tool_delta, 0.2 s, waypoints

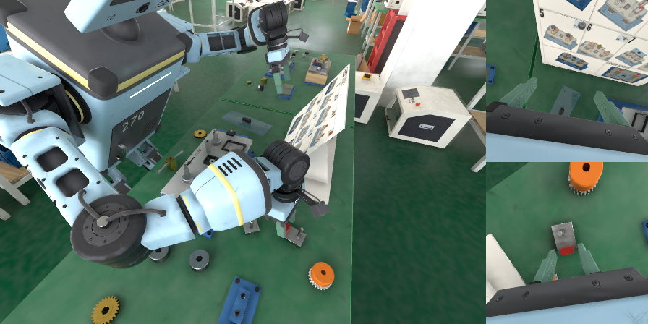R 122 498 289, 15 98 -9, -57 1 -82, 41. L 156 337 768, 29 95 -11, -35 0 -94, 110. Base. Camera 533, 2 69 72, 100 -2 0

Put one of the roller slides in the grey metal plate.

R498500509500499500500 L500500500500500500500 B500500500
